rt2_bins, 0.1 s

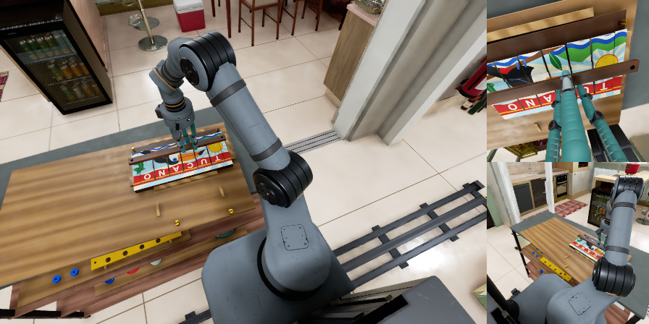R 590 119 85, -1 0 -100, 43 -90 0, 37. Base. Camera 6 140 766, 52 -22 -82, -39 -92 0

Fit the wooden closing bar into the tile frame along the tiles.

0 144 127 128 128 128 128 199 128 128 128
